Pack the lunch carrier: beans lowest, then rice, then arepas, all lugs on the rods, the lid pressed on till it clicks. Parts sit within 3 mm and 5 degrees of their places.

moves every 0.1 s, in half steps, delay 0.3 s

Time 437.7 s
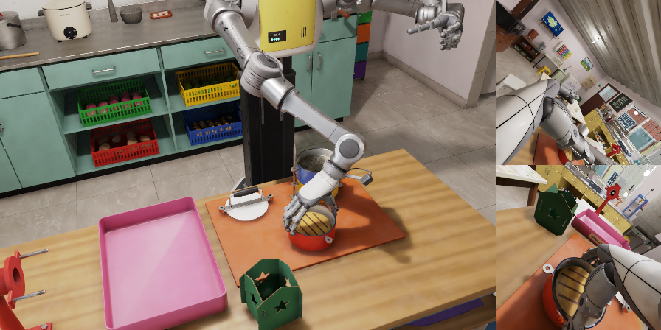C536 R533707464500600500408500462104t508484629i525620629m506623629r489621627e502630541 L622611554410505456456506590104t509510633i525388635m507387635r489387631e672636683

R497484503t499542504
R497460503500496500500t499542503
R497432503500486500500t499541503e459448473
R495408504500474500500t498541503e438428469
R496398510500466500500t498540503r501490503e432426471
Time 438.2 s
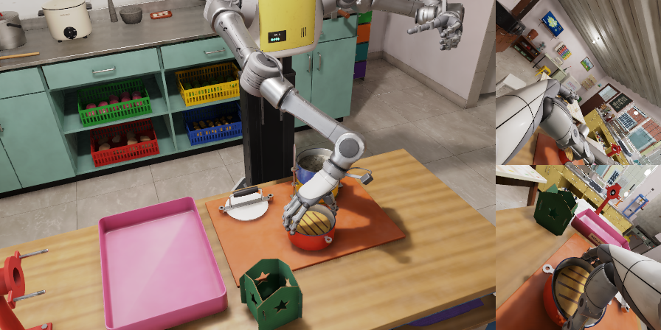C536 R533705464500600500408500461104t508485630i526621629m506624629r489622626e499628540 L622611554410504456456506590104t509510633i525388635m507387635r489387631e672636683

R497400514500462500500t498540503e435432479
R499406520502460499500t498540503e440434485
R502410525502460499500t498540503e445436492 Le500500494
R505416533500460500500t498540503e451440496
R506422541502462499500t498540503r500489503 Le500502496
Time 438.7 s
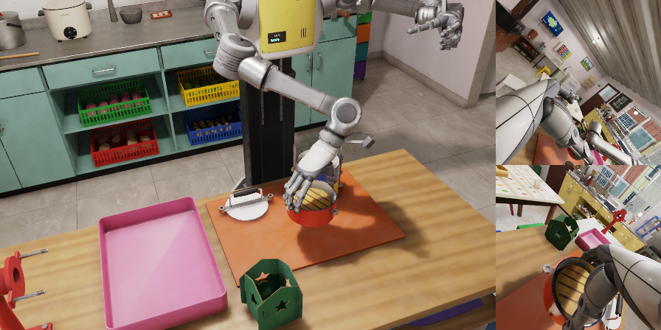C536 R533681467500600500424500435104t508485630i526621629m507624629r489622626e480609533 L622611554410505456456506590104t509510633i525388635m507387635r489387631e672636683

R507428549502462499500t498540503
R510430556502460499500t497540503
R510442567501460502500t497539503
R513444575500462500500t497539503m501483503
R515452580502462499500t497539503
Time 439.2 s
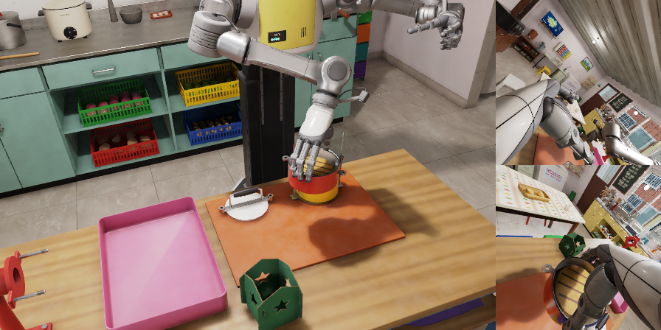C536 R535662478500600500451500413104t508485630i526621629m506624629r489622626e465594533 L622611554410504456456506590104t509510633i525388635m507387635r489387631e672636683

R517458586502460499500t497539503
R515466587503460501500t497539503r501488504
R514472583503462501500t497539503i498480505
R514480576502462499500t497539503e477484507
R513492570502460499500t497539503r501487504e481492506
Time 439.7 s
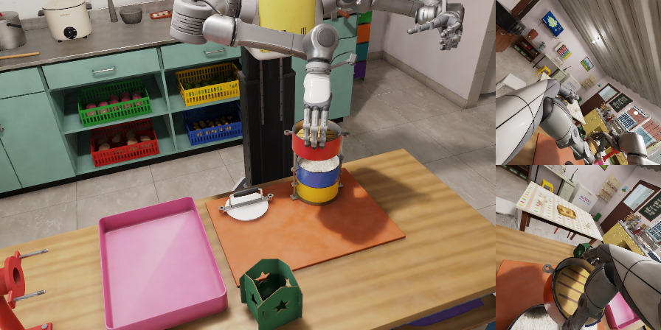C536 R540651499500600499485499401104t508485630i526621629m507624629r489622626e455587535 L622611554410504456456506590104t509510633i525388635m507387635r489387631e672636683

R508506557502462499500t497539503e480504504
R505522539502468499500t496539503i497480505e487516501
R502524521500478500500t496539503r501486504
Rt496538503
Rt496538503
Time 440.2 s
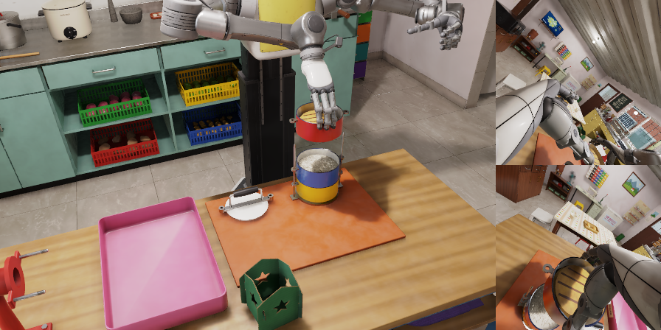C536 R543652515500600500518500402104t508485630i526621629m507624629r489622627e449586536 L622611554410504456456506590104t509510633i525388635m507387635r489387631e672636683

R499496503502500499500t496538503
Rt496538503
R496496501t496538503
R496508501t496538503
R498530501t496538503m500483503
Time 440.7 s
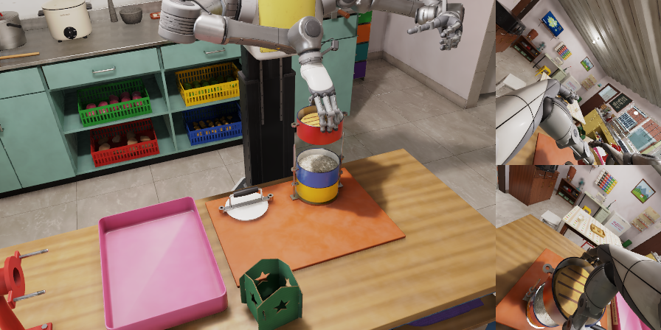C536 R543654516500600500523500403104t508485630i526621629m507624629r489622627e449587536 L622611554410504456456506590104t509510633i525388635m507387635r489387631e672636683

R498548501t496538503r501485504
R498556501500498500500t496538503
R499548503t496538503
R497534503t496538503e507522497
R497524503t496538503e506514498
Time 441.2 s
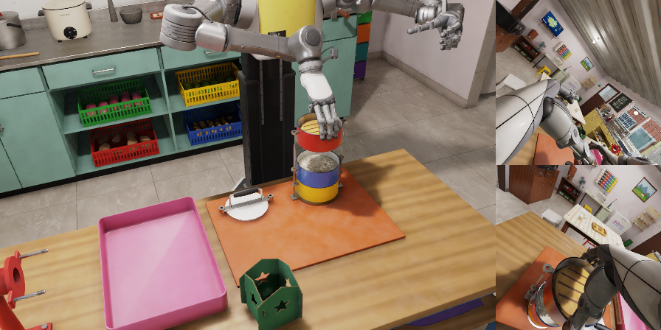C536 R544663515500600501523501403104t508485630i525621629m507624629r489622627e449594535 L622611554410505456456506590104t509510633i525388635m507387635r489387631e672636683

R499520503t496538503e506516498
R498524501t495537503e506522498
R496534501t495537502e506528498
R496536501t495537502e506528498
R496528501t495537502e504522499
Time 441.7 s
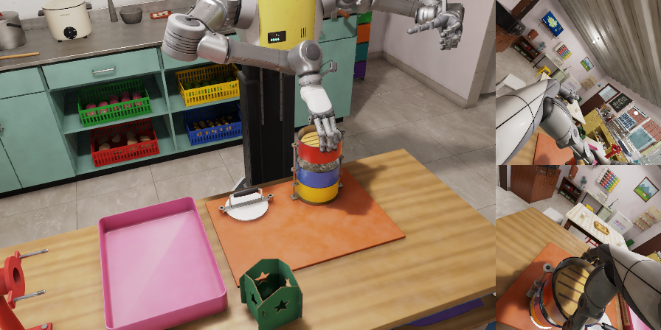C536 R544671515500600501524501403104t508485630i525621629m507624629r489622627e450599534 L622611554410505456456506590104t509510633i525388635m507387635r489387631e672636683

R497518503t495537502e504514499
Rt495537502r501484504e502506499 Le500500496
Rt495537502
Rt495537502
Rt494536502
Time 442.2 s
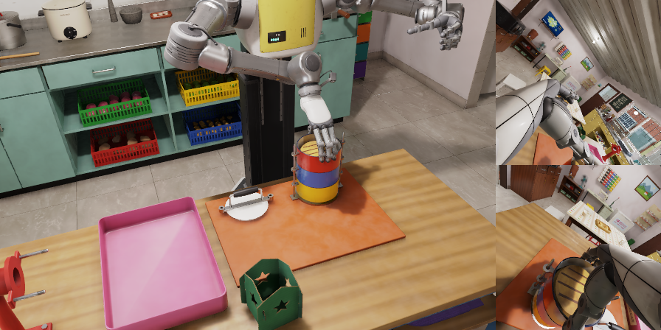C536 R544678516500600501524501403104t508485630i525622628m507624629r489622627e451603534 L622611554410505456456506590104t509510633i525388635m507387635r489387631e672636683

R496504501t497518503i499490503m500491502r501492503
Rt500501500i500500501m500500501r500500501
Rt500499500i500501500m500501500r500501500
R498504501499500498500t500499499i500500499m500500499r500500499
Ri500499499m500500498r500500499
R496500501t500501500i500501499m500501499r500501499
Rt500496498i500505496m500505496r500505496
Rt498488496i499510492m500507494r500507494
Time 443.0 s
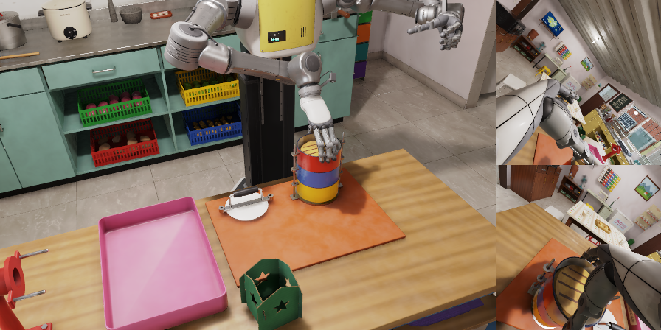C536 R544678515500600500524500403104t508482628i525624627m506626628r489624626e451604534 L622611554410505456456506590104t509510633i525388635m507387635r489387631e672636683

Rt499486491i499512490m500509492r500509492
Ri500508494m500505495r500507494
Ri500503498m500502498
Ri500499501
R496488501i500498502
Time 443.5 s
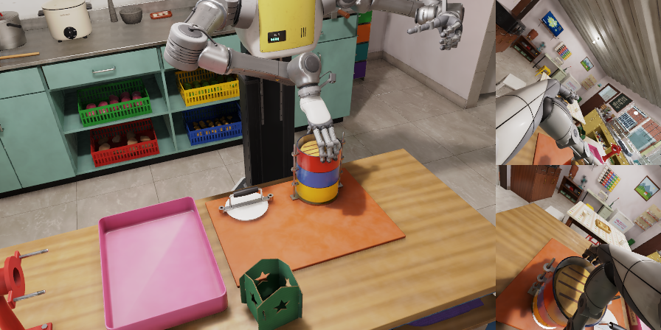C536 R544678515500600500524500403104t507477626i525635618m507635620r489633618e451604534 L622611554410505456456506590104t509510633i525388635m507387635r489387631e672636683

R498470501
R498454501
R499450503e501464502
R497460503
hold
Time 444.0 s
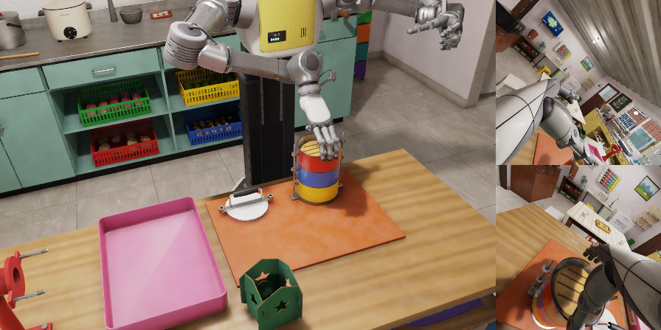C536 R544675515501600500524500403104t506467619i525635619m507635620r488635616e450601534 L622611554410505456456506590104t509510633i525388635m507387635r489387631e672636683

hold
hold
hold
hold
R498498501
